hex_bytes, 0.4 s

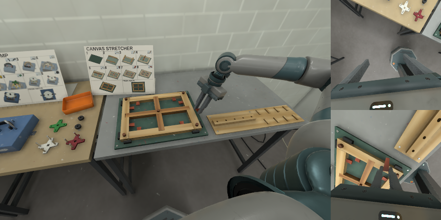R 171 494 480, -25 97 -4, 50 9 -86, 21. L -513 263 -3, 0 100 0, 75 0 66, 128. Base. Head -25 46. Camera 565, 0 72 69, 100 0 0

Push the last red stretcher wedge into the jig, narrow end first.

5326FE9F0833741B9FDAC8057F8804800800800000800800800800800
